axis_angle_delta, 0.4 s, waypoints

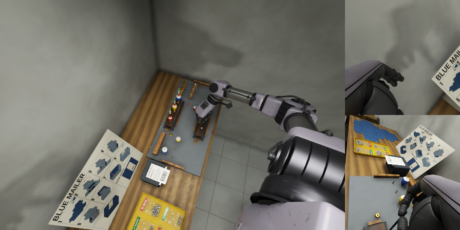R 297 -492 185, -15 6 -99, 44 90 -1, 0, tips 16 38 108, 21 52 110, 5 44 70, -11 40 61, -27 38 56. L 450 340 395, 0 0 -100, -100 0 0, 96, tips 15 12 123, 26 -105 124, 5 -106 125, -16 -106 122, -40 -102 103. Base. Head -54 60. Camera 199 -54 987, 29 -40 -87, -81 -58 0

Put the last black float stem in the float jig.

right position: 0.1 0.3 -1.3; rotation: 0.63 -0.74 -0.21 0.4; thumb: 0.1 0.2 -0.1; index: 0.0 -0.3 -0.2; middle: 0.0 0.0 0.0; ring: 0.0 0.0 0.0; little: 0.0 0.0 0.1
left position: 0.0 0.0 0.0; thumb: 0.0 0.0 0.0; index: 0.0 0.0 0.0; middle: 0.0 0.0 0.0
base: 0.0 0.0 0.0
